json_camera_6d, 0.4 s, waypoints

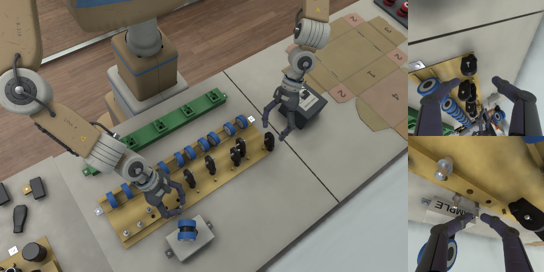R -71 202 904, 46 57 68, 33 -82 47, 14, tips 0 -15 146, 0 16 146. L 222 -19 996, -22 83 51, 49 55 -68, 60, tips 0 39 146, 0 -38 147. Base. Camera 942, 9 -46 -88
{"right": {"position": [-0.071, 0.202, 0.904], "rotation": [-0.822, -0.012, 0.569, 0.334, -0.819, 0.466], "gripper": 0.014, "thumb": [0.000, -0.015, 0.146], "index": [0.000, 0.016, 0.146]}, "left": {"position": [0.222, -0.019, 0.996], "rotation": [0.841, -0.104, 0.530, 0.494, 0.546, -0.676], "gripper": 0.060, "thumb": [0.000, 0.039, 0.146], "index": [0.000, -0.038, 0.147]}, "base": [0.000, 0.000, 0.000]}

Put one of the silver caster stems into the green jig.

{"right": {"position": [-0.071, 0.204, 0.906], "rotation": [-0.822, -0.011, 0.569, 0.334, -0.818, 0.468], "gripper": 0.000, "thumb": [0.000, -0.007, 0.146], "index": [0.000, 0.008, 0.146]}, "left": {"position": [0.222, -0.019, 0.996], "rotation": [0.841, -0.104, 0.531, 0.494, 0.546, -0.677], "gripper": 0.060, "thumb": [0.000, 0.038, 0.147], "index": [0.000, -0.038, 0.147]}, "base": [0.000, 0.000, 0.000]}
